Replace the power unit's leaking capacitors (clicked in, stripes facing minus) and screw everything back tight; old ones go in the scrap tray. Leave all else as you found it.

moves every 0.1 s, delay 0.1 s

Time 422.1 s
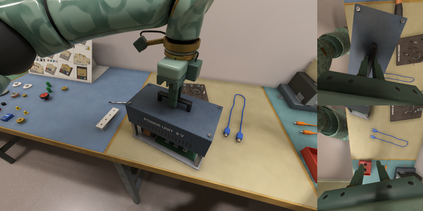C543 R590538303500600500500500600035e627510246 L511564313499600500549500587013e442519294 E500543

L499504500
L500503499
L500503499
L500503499
L499502499
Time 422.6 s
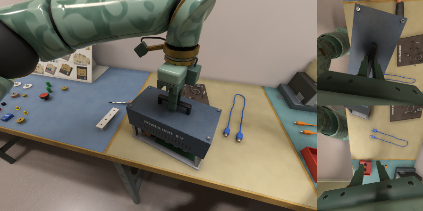C543 R590538303500600500500500600035e627510246 L511567313499600500549500587013e442521295 E500543

hold
L500499499
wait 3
L500503499
L500508499
L499513499
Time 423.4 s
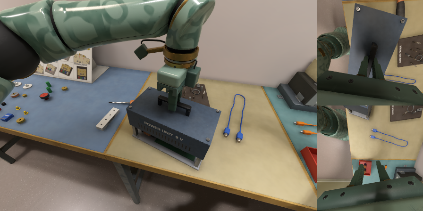C543 R590538303500600500500500600035e627510246 L511568313499600500549500587013e442522295 E500543

L499515500
L500516500
L500516499
L500512499
L499508499
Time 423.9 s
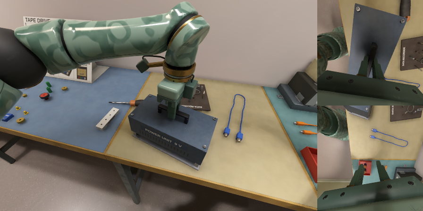C543 R590538303500600500500500600035e627510246 L511577313499600500549500587013e441527297 E500543

hold
hold
hold
hold
L500500499
L501502499
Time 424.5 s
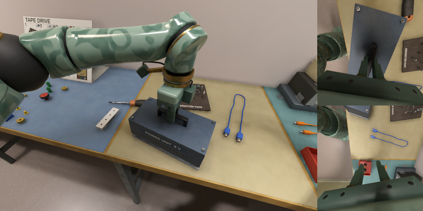C543 R590538303500600500500500600035e627510246 L510580313499600500549500587013e441529297 E500543

L501504499
L500503499
L499503499
L499503500500500500522
L500502500
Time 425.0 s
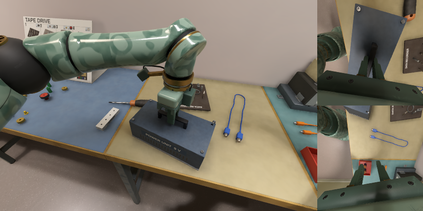C543 R590538303500600500500500600035e627510246 L511582313499600500549500587014e441530297 E500543

hold
hold
hold
hold
hold
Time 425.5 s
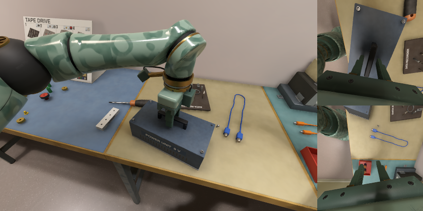C543 R590538303500600500500500600035e627510246 L511583313499600500549500587035e441530297 E500543

hold
hold
hold
hold
R496504502499498503493 L500492499
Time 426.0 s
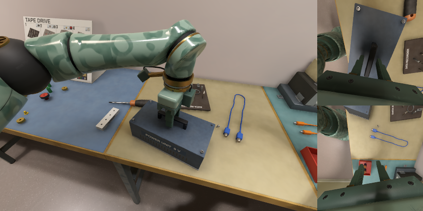C543 R590538303500600500500500600035e627510246 L511583313499600500549500587035e441530297 E500543

R492511504497496506500 L499484500500500500515
R486521508495494511493 L495473504500499500500
R480528512493493515500 L489467511500497500500e494483496
R476532514492492519494 L478476524500494500500
R474534515493491520500 L468491534500491500500
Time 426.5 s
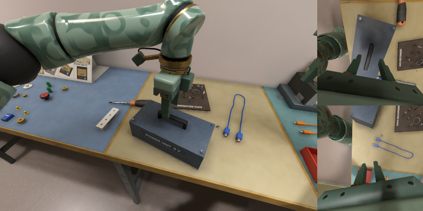C543 R583548307483598491490507599015e627515251 L508571317499600500546500589050e440525296 E500543

R474535515494490521500 L463499540500489500500
R475534515494491521500 L462500541500489500500
R475533515495492522500 L462500540500490500500
R475533516496492522500 L462501540500490500500
R475533516496492522500 L462501540501489500500
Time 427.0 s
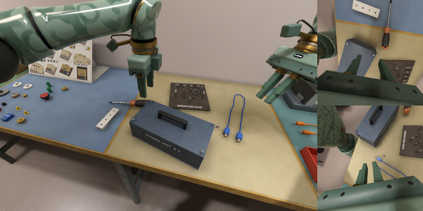C543 R570567315451583475470511595015e626526261 L488571337500600499529501596050e431524295 E500543

R476533516496493523500 L463503539501489500500
R476533516497493523500 L467515535500491500500
R477533516498494522500 L474528529500493500500
R482532513499496518500 L484538517501496500500
R488530509499498512500e485521515 L494539506501498500500
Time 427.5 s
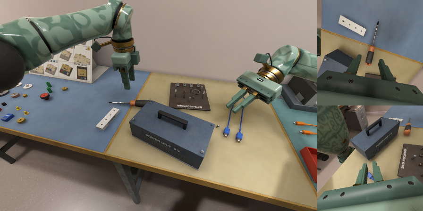C543 R558584323427557462456503590015e618541273 L471579355500600499513501599050e431528296 E500543

R493529504500499506500e489515510 L499529500
R497528501 L501517499
R500522500 L501507499
R500514499500500500500 L500502499
R500506499
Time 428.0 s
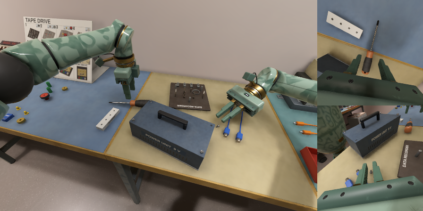C543 R556598325423550460454500589015e613549278 L471591356500600499512500599050e429536297 E500543

hold
hold
hold
R501505498500502500500
R502511497500504500500
R502513497
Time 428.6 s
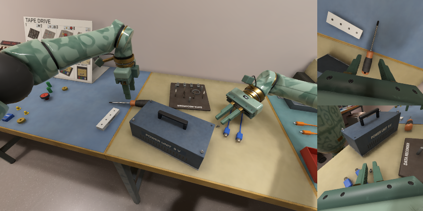C543 R556600324422550462456500590015e613551278 L471591356500600500512500599050e429536297 E500543

R501511498
R500506500
R500502500500501500500
hold
hold
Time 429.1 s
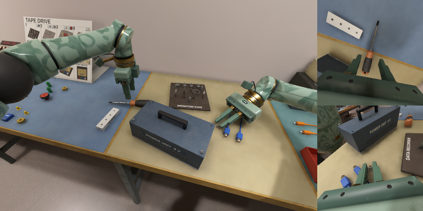C543 R557604324421550464458500591015e614553277 L471591356500600500512500599050e429536297 E500543

R500500499
R500502499
R500503499
R500504500
R500504500
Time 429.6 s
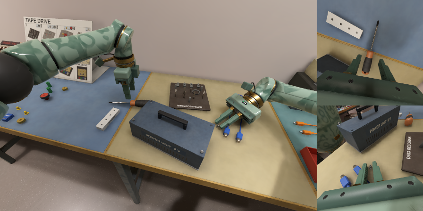C543 R557605324421550464458500591015e614553277 L471591356500600500512500599050e429536297 E500543

R500504499
R500499499
hold
hold
hold
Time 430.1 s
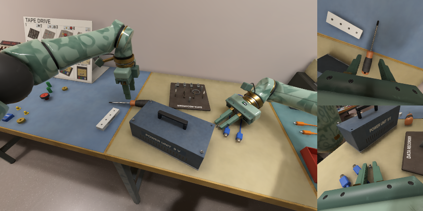C543 R557606324421550464458500591015e614554277 L471591356500600500512500599050e429536297 E500543

hold
hold
R500500500500500500494
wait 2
R500499499500500500497
hold
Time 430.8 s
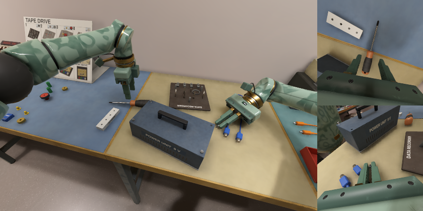C543 R557606324421550464458500591008e614554277 L471591356500600500512500599050e429536297 E500543

hold
hold
R500500500501500500497
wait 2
R500494499
R500486499
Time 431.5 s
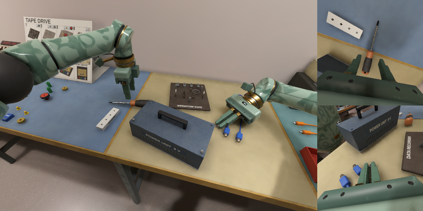C543 R557606324421550464458499591008e614554277 L471591356500600500512500599050e429536297 E500543

R499474499
R499464499
R500453499
R500448498499500499500
R498452496495503495500
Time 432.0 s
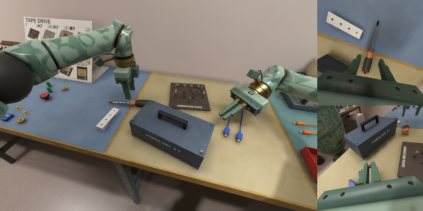C543 R557591324421550464458499591008e617548275 L471591356500600500512500599050e429536297 E500543

R496460495489507490500
R494476494484511483500e500478499
R492490493481515478500e498479501
R491499493480518476500
R492501493480520476500
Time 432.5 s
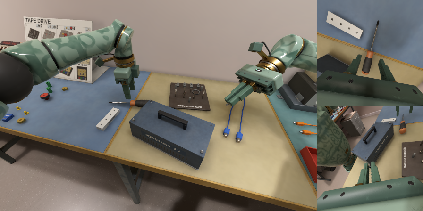C543 R554575322429561464475526593008e618536273 L471591356500600500512500599050e429536297 E500543

R492502493482522476500
R492502493483523476500
R492502493484524476500
R492502493485524476500
R492501493486525476500
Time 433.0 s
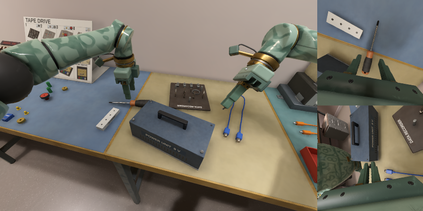C543 R551576319444576467523553582008e616529274 L471590356500600500512500599050e429536297 E500543

R492501493487526477500
R493501493489528477500e490482504
R493501493491528477500e488480503
R492501493492529478500
R492500493493529478500
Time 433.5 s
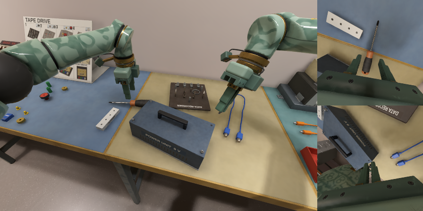C543 R546576315466590471580543541008e611520276 L471590356500600500512500599050e429535297 E500543

R493501493495530478500
R493501494497530478500
R494504494498528480500
R494506495499524484500
R497510496500515490500
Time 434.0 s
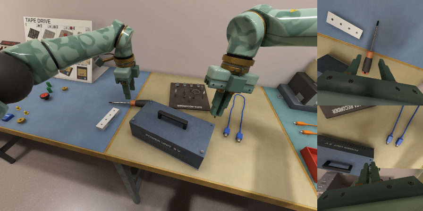C543 R543577313487596475599512494008e603513279 L471590356500600500512500599050e429536297 E500543

R499510498500506496500
R500507499
hold
hold
hold
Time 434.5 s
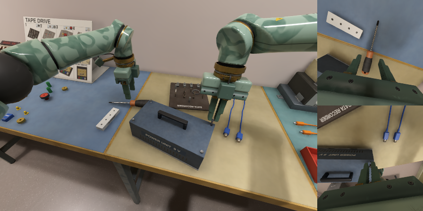C543 R542582312494597477597500476008e601513280 L471590356500600500512500599050e429536297 E500543

R501502499502500500500
R501504498503500499500
R501505498503500499500
R500505499
hold
hold
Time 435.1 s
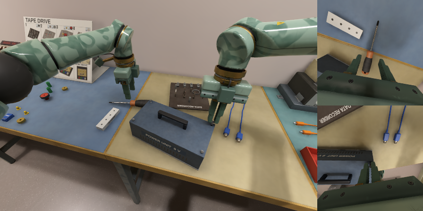C543 R542584311495598480597500476008e602513280 L471590356500600500512500599050e429536297 E500543

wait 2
R500501499
R500503500
R500503500
R500503500
R500503499
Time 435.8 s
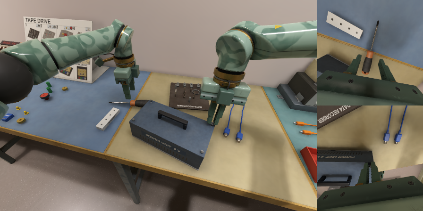C543 R542585311495598480597500476008e602514280 L471590356500600500512500599050e429536297 E500543

R500499499
hold
hold
hold
hold
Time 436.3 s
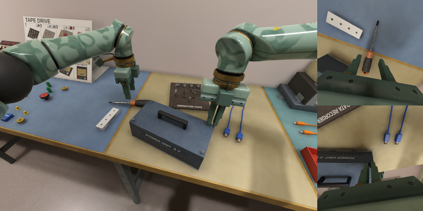C543 R542586311495598480597500476007e602514280 L471590356500600500512500599050e429535297 E500543

hold
R500501500
R500502499
hold
R500500499500500500516
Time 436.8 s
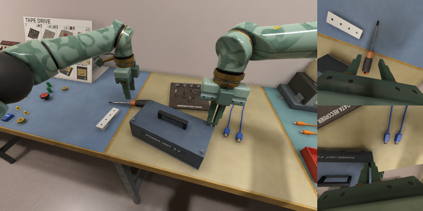C543 R542585311495598480597500476007e602514280 L471590356500600500512500599050e429536297 E500543

hold
hold
hold
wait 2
R500493499 L500505499500500500495
R500485499 L500511499500501500491
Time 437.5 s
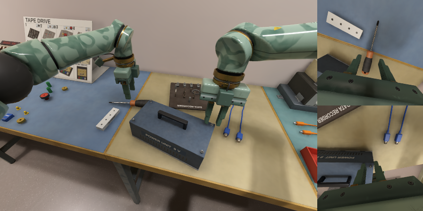C543 R542586311495598480597500476023e602514280 L471590356500600500512500599050e429536297 E500543

R499472500500499501500 L500519499
R498462500501496502536 L500523500
R493458503503487508500 L501525500
R487460507505477514500 L501523499
R484465510508470517500 L500518499
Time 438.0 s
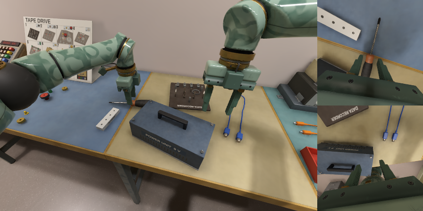C543 R541571312491598482599506484059e602509277 L471600356500600499513501599041e429541298 E500543

R482469510510468517500 L500511500500500500460
R482471510511468517500 L500504500500500500460
R483472510512469517500 L500501499501500500473
R483472511514470517500
R483472511516470517500
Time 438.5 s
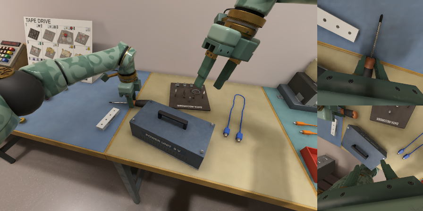C543 R533556317473595487588530536059e602508277 L471606356500600499513501599026e429544298 E500543

R483471511518470516500e500502501
R483471511519471515500e498501502
R482471510520472515500e498503503
R483471510521472514500e497504504
R483471511522473514500e495503505
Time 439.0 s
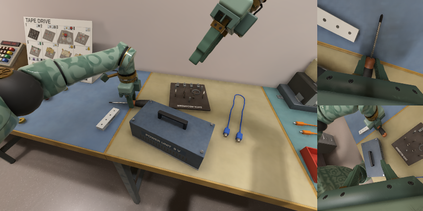C543 R523540324449586495541529586059e602510278 L471606356500600500513500599026e429544298 E500543

R484472510522475513500
R487478508518482510500
R492485505513488507500
R496493502
R499498500502498501500
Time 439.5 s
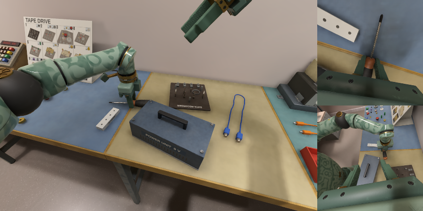C543 R516528328435576499503503600059e599511280 L471606356500600500513500599026e429544298 E500543

hold
hold
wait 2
L500494499
L500486499
L500471500
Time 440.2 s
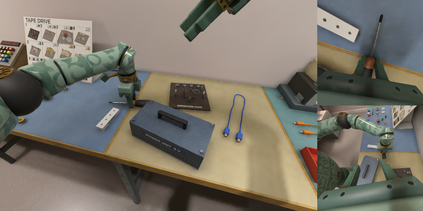C543 R515527329434575500499500600059e599511280 L471606356500600500513500599026e429544298 E500543

L500459499
L500450499
L501447498499500499500
L506447494499499495500
L512450488500498490500
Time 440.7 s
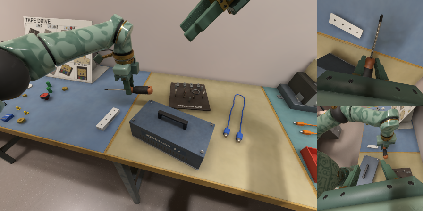C543 R515527329434575500499500600059e599511280 L471587356501600500513500599026e429532297 E500543

L518459480500498484500
R499499499 L523468475499497480500
L525476473498496477500
L526480472498496477500e472523496
L526481472498497477500
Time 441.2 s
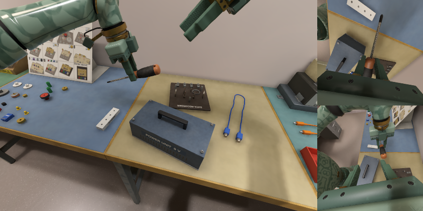C543 R515527329434575500499500600059e599511280 L481565346529596500508497600026e418528294 E500543

L526481473498497477500
L525481473497497477500
L523482475497497478500
L518486481498498483500
L511491487498499489500
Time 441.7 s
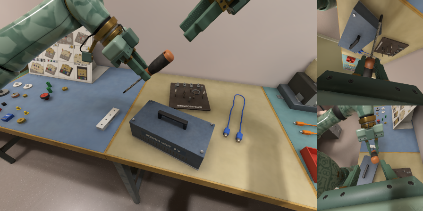C543 R515527329434575500499500600059e599511280 L494555332564577500501499600026e408542291 E500543

L505496494499499495500
hold
hold
hold
R497505499
R494512500500500500488
